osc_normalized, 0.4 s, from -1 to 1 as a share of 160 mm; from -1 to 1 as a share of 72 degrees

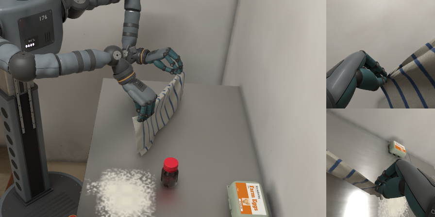R 505 127 155, 0 -1 -100, 92 38 0, 0, tips 14 38 125, 21 50 125, 4 47 126, -12 47 121, -27 49 109. L 374 433 130, 81 34 -47, -44 -18 -88, 0, tips 15 -37 125, 22 -50 125, 4 -49 125, -12 -47 122, -28 -49 109. Camera 1247 -625 1010, -52 59 -61, 71 70 8

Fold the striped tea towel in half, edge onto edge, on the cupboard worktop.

[-0.112, -0.044, -0.085, 0.005, -0.001, 0.025, 1.00, 0.000, 0.000, 0.000, 0.000, 0.000, 0.000, 0.000, 0.000, 0.000, 0.000, 0.000, 0.000, 0.000, 0.000, 0.000, -0.174, -0.070, -0.086, -0.001, 0.001, 0.023, 0.99, 0.000, 0.000, 0.000, 0.000, 0.000, 0.000, 0.000, 0.000, 0.000, 0.000, 0.000, 0.000, 0.000, 0.000, 0.000]
